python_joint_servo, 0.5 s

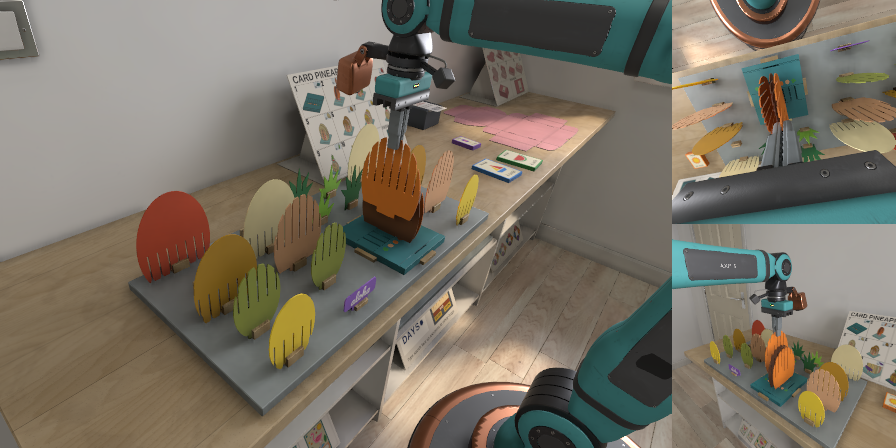R joints -19 -15 105 0 90 0, 474 143 244, -1 0 -100, -32 95 0, 2. Camera -91 628 520, 71 -46 -53, -51 -86 6
arm.servo_j([-0.332, -0.265, 1.840, 0.003, 1.569, 0.008])
arm.gripper.move(0.002)

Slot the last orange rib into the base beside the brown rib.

arm.servo_j([-0.334, -0.269, 1.923, 0.004, 1.487, 0.009])
arm.gripper.move(0.000)
